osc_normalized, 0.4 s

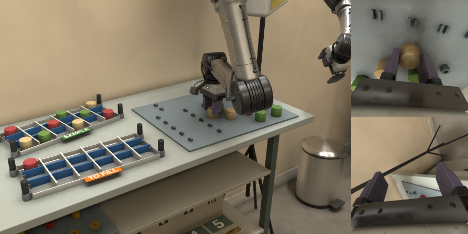R -250 -231 159, 37 -62 -69, -49 50 -71, 94. L 104 70 46, 0 0 -100, 85 -52 0, 37. Base. Camera -371 1382 644, 39 -82 -42, -90 -43 0

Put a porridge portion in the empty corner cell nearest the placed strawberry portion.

[0.000, 0.000, 0.000, 0.000, 0.000, 0.000, -1.00, 0.082, 0.227, 0.183, 0.000, 0.000, 0.000, 0.29, 0.000, 0.000, 0.000]
